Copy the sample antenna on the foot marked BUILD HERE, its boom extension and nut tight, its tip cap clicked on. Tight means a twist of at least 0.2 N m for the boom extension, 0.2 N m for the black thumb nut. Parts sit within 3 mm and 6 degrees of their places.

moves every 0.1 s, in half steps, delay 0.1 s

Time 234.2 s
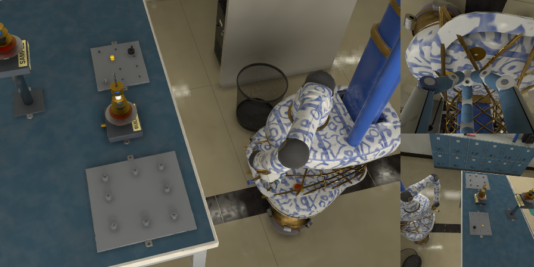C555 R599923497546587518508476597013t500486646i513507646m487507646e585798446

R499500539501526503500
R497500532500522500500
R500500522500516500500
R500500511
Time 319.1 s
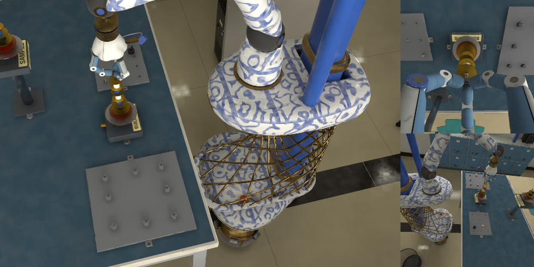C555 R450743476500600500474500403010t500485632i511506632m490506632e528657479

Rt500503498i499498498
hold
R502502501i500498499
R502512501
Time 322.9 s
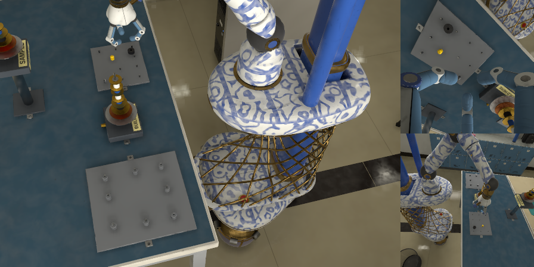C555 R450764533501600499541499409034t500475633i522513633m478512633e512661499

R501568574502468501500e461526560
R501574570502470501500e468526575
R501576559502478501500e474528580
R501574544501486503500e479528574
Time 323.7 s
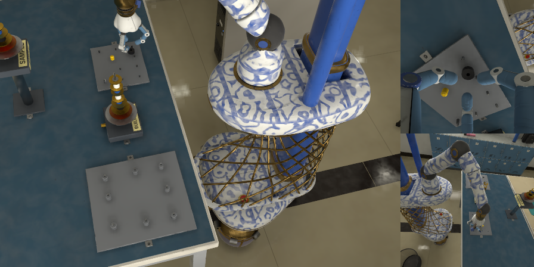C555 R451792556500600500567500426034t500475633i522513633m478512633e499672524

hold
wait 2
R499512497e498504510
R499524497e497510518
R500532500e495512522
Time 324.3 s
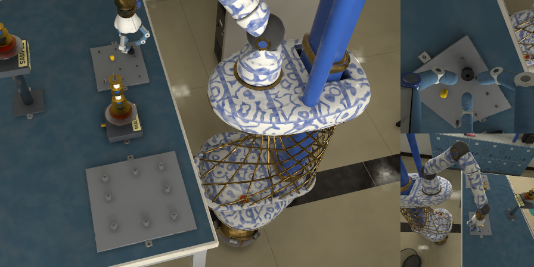C555 R451794555500600500567500426034t500475633i522513633m478512633e499673525

R501532498e493514521
R501526498e495512517
R500516500e498508514
hold
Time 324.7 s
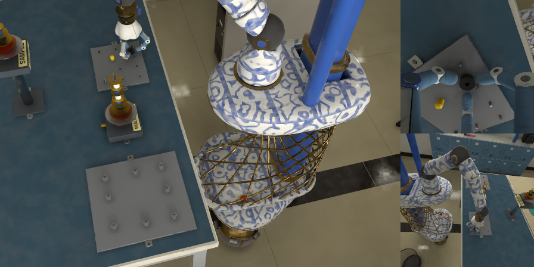C555 R451800555500600500567500426034t500475633i522513633m478512633e498676530

R502502501
hold
R500500500t500506500i496497500m504498500
hold
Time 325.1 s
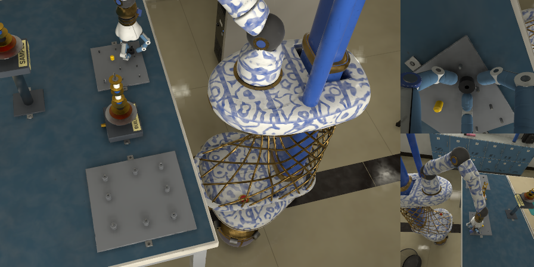C555 R451801555500600500567500426034t500475633i522513633m478512633e498676531

Rt500505500i496497500m504498500
Rt500503500i495497500m504498500
Rt500503500i495498500m504498500
Rt500503500i495497500m504498500
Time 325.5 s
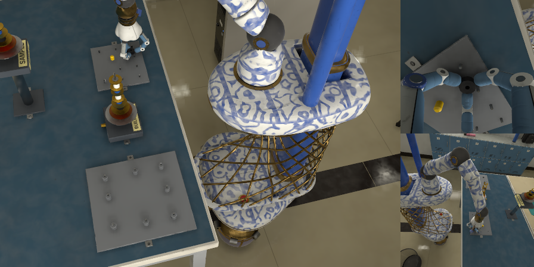C555 R451801555500600500567500426023t500481633i517510633m483510633e498676531

Rt500500498i498499498m502499498
Rt500502497i495497496m505497496
Rt500504496i493496494m507496494
Rm507496496
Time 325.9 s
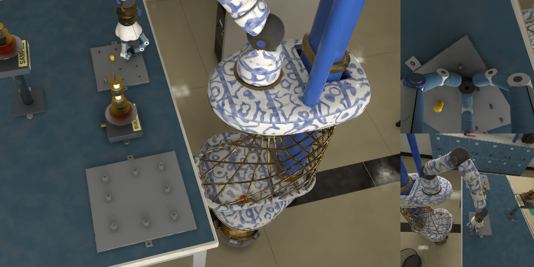C555 R451801555500600500567500426020t500482632i515509633m484509632e498676531

R500490500t500504498
R500474500e517484505
R502450496i494497497e529470504
R499426491500498500500
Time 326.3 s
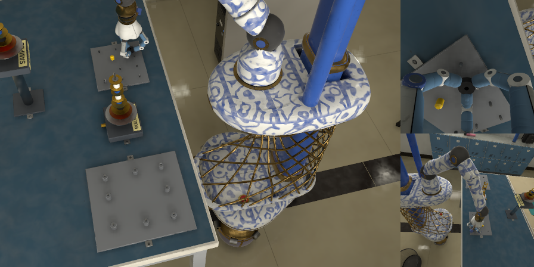C555 R451799555500600500567500426019t500482632i515508632m484508632e499675531

R500410480500492500500t500503498i495498497m505498497
R499404467500484500500i494497497m506497497
R501404452500478500500t500504498
R499408441498472499500m507497496
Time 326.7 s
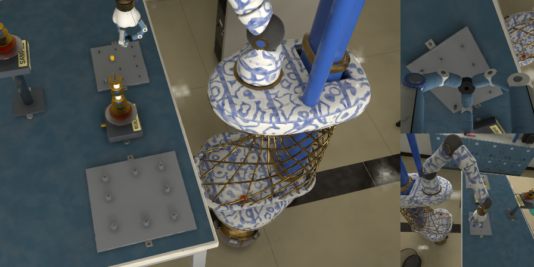C555 R451780551499600500572501430019t500482632i515508632m484509632e508665527

R499412432499470497500
R499418426499468497500
R500426418500466500500
R500432413500466500500
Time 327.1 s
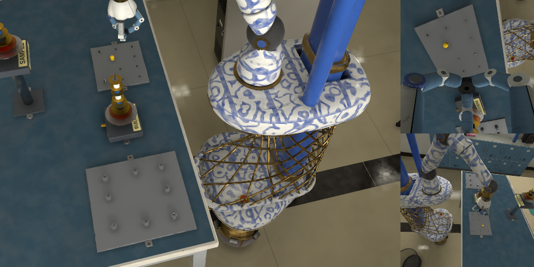C555 R451761536500600500585500448019t500482632i515508632m484509632e519657520

R500436409498466499500
R499440406498466499500
R499446406499466497500
R499450402499468497500
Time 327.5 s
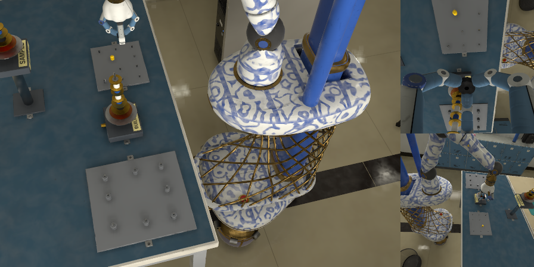C555 R451747517499600500596501472019t500482632i515508632m484509632e526653514

R499456400498470499500
R500460398498472499500
R499466400498478499500
R498476403498486499500
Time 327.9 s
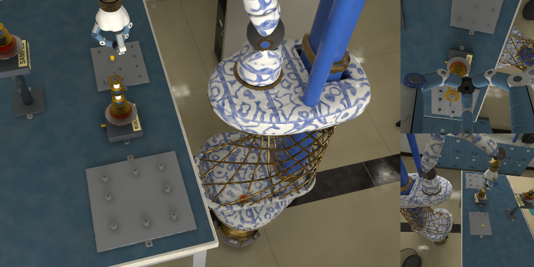C555 R451737495500600500600500495019t500482632i515508632m484509632e527652509

R500488419500492500500
R501502446
R500506470
hold
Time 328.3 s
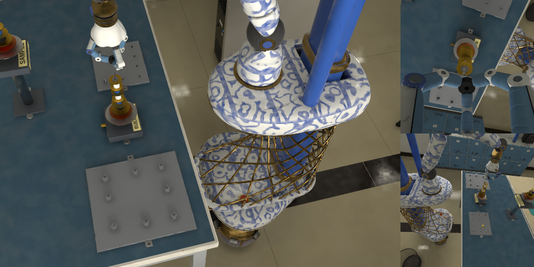C555 R450734478500600501600500502019t500482632i515508632m484509632e525653505

R500500500497500501500
hold
hold
R499512502
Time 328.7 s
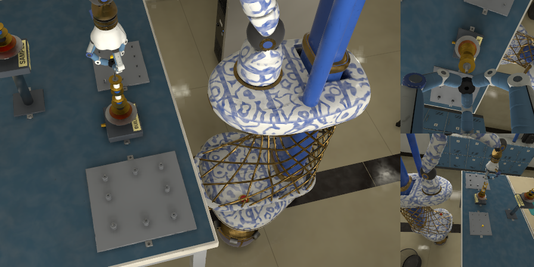C555 R450734477500600500600500502019t500482632i515508632m484509632e525653504

R499524502
R497528501
R497526501
R499522502
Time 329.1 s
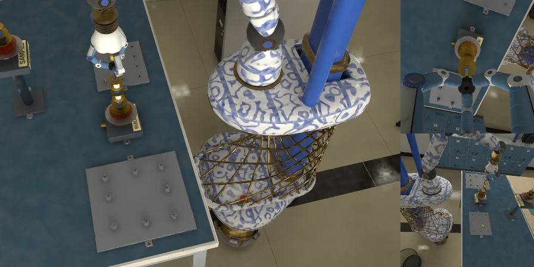C555 R450738477500600500600500502019t500482632i515508632m484509632e523654504

R501514503
R502508501
R500508500t500503499i493496496m506496496
hold
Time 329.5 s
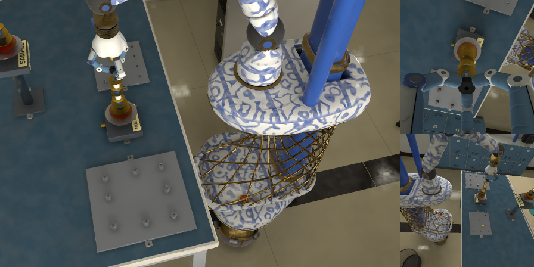C555 R450742477500600500600500502019t500482632i515508632m484509632e523654504

hold
hold
R501494498
R501482498
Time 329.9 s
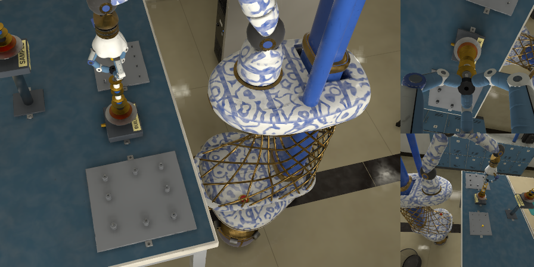C555 R450742477500600500600500502019t500482632i515507632m485508631e522654504

R501474498i495498497m504497498
R501472498t500502499i496498498m503498499
R501474498
R501478498m504498498
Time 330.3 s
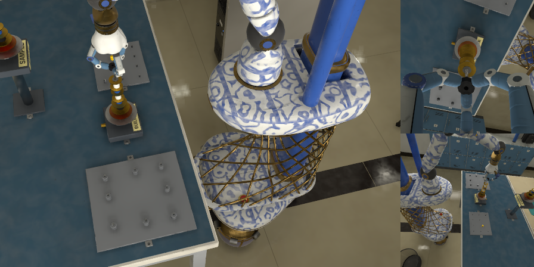C555 R450738477500600500600500502019t500482632i515508632m484508632e524653504

R500486500
hold
hold
R500512500
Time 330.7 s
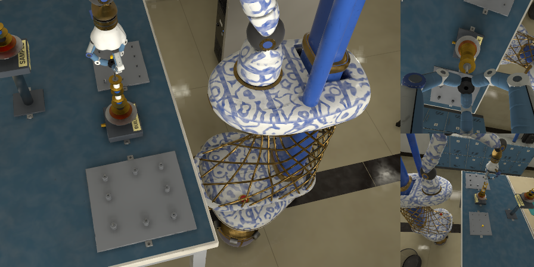C555 R450735477500600500600500502020t500481632i515508632m484508632e525653504

R502524501
R500528500
R500526500
R500522500
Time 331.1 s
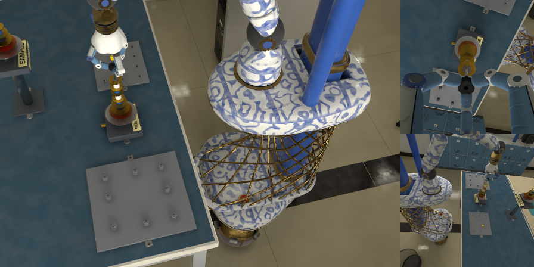C555 R450739477500600500600500502020t500481632i515507632m484508632e524654504

R500514500
R500510500
R500508500
hold
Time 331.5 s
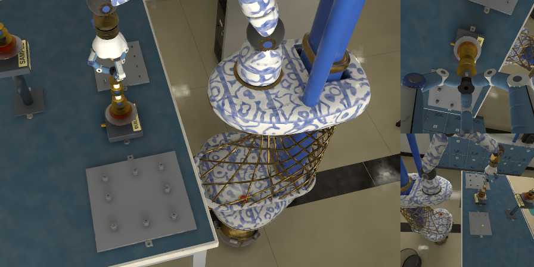C555 R450742476500600500600500502020t500481632i515508632m484508632e522654504

hold
hold
R500508500t500504498i496497497m506498497
R500518500i495497497
